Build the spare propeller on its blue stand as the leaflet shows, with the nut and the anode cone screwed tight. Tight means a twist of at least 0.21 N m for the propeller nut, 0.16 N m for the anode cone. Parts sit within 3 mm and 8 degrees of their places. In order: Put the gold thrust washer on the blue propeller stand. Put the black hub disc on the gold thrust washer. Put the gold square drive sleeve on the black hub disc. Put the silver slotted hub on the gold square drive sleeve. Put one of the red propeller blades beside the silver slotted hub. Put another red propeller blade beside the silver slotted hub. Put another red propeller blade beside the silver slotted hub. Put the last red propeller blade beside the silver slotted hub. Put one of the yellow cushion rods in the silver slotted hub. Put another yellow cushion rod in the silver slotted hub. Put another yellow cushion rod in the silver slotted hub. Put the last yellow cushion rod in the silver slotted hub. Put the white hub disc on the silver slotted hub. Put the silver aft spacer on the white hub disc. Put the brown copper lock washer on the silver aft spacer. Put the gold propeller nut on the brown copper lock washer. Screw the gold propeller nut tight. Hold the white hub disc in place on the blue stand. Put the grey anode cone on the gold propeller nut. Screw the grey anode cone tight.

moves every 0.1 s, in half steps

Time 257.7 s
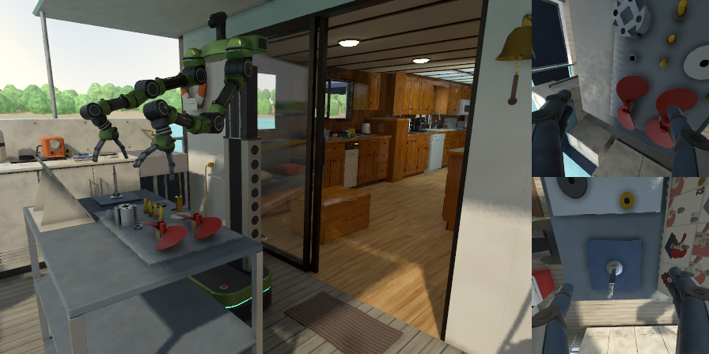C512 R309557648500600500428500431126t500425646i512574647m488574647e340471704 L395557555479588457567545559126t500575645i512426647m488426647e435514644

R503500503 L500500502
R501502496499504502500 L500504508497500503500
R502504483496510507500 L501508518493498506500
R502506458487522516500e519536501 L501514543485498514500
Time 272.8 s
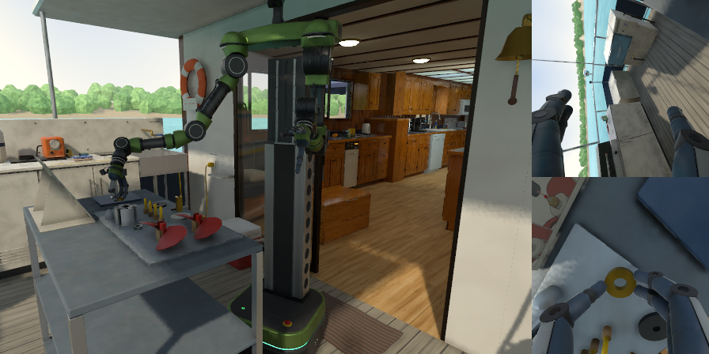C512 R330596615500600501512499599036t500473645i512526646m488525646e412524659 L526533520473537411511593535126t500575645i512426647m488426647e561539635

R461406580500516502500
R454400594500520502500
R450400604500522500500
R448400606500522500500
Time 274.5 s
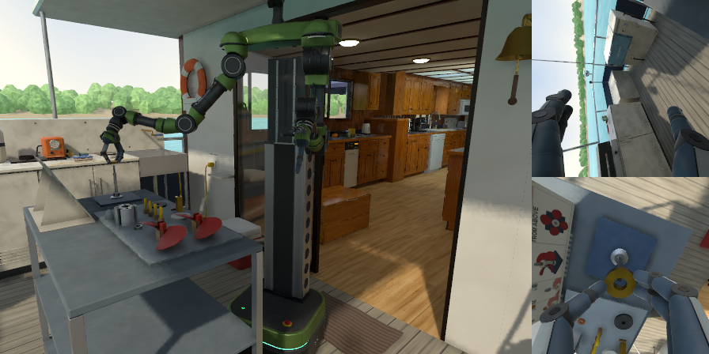C512 R305562661499600502543499590036t500473645i512526646m488525646e399516676 L526533520473537411511593535126t500575645i512426647m488426647e561539635

R507510496500500502500
R507518496
R507524496
R506530499
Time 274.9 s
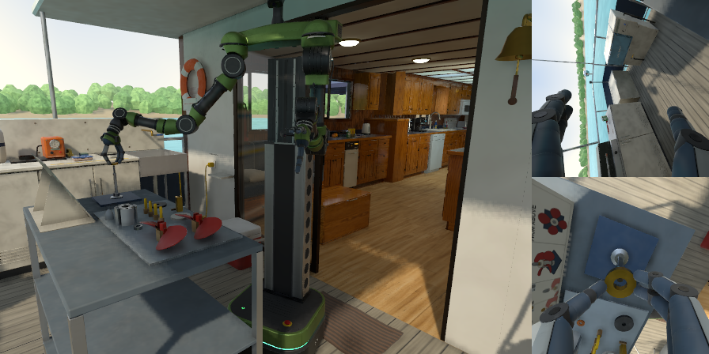C512 R306564661499600502543499590036t500473645i512526646m488525646e400517676 L526533520473537411511593535126t500575645i512426647m488426647e561539635

R504538499
R502546501
R502550501
R502546501
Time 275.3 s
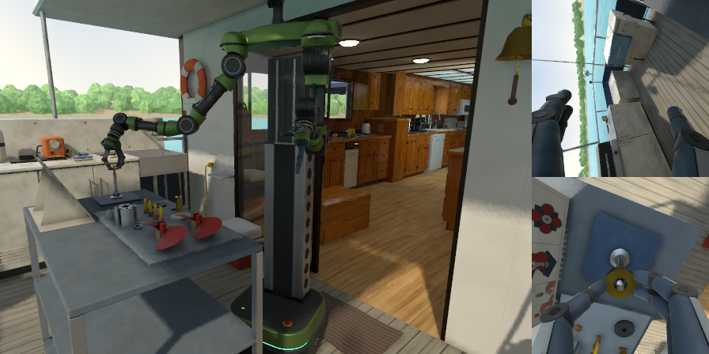C512 R306571661499600502543499590036t500473645i512526646m488525646e401518676 L526533520473537411511593535126t500575645i512426647m488426647e561539635

R502540501
R502538501
R502546501
R502562501
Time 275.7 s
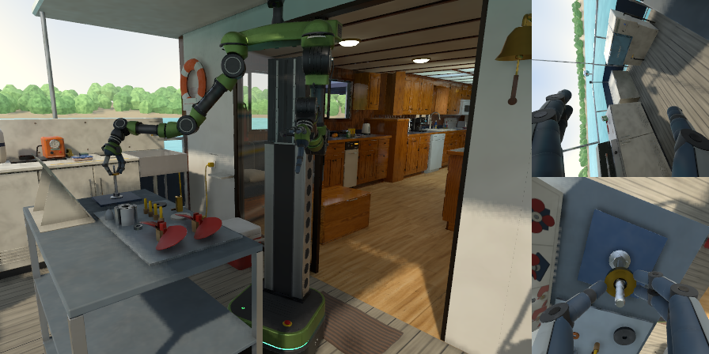C512 R306578661499600502543499590036t500473645i512526646m488525646e401518676 L526533520473537411511593535126t500575645i512426647m488426647e561539635

R502572500
R502566500
R502548500
R502526501
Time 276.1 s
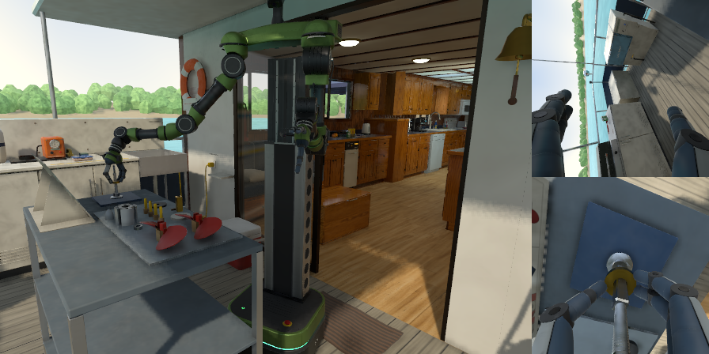C512 R306589661499600502543499590036t500473645i512526646m488525646e399517676 L526533520473537411511593535126t500575645i512426647m488426647e561539635

R502512501
hold
hold
hold
Rt500506499i500494499m500495499
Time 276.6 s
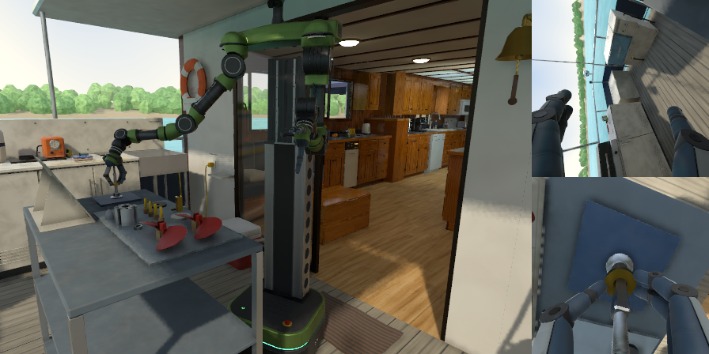C512 R306590661499600502543499590036t500473645i512526646m488525646e399516676 L526533520473537411511593535126t500575645i512426647m488426647e561539635

Rt500502500i500498500m500498500
Rt500499500i500501500m500501500
Rt500498500i500502500m500502500
Rt500497500i500504500m500504500
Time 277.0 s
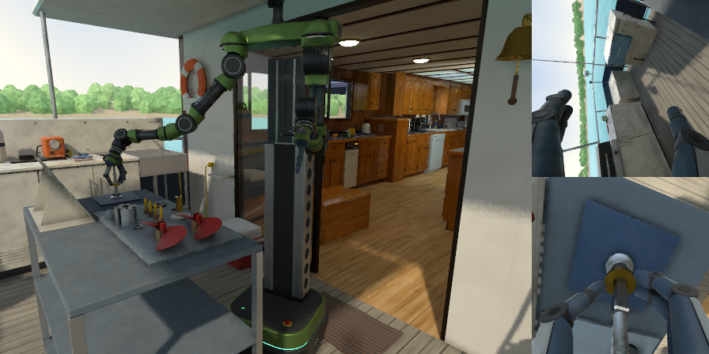C512 R306590661499600502543499590038t500472645i512527647m488526646e399516676 L526533520473537411511593535126t500575645i512426647m488426647e561539635

Rt500495500i500506500m500507500
hold
Rt500496500
hold
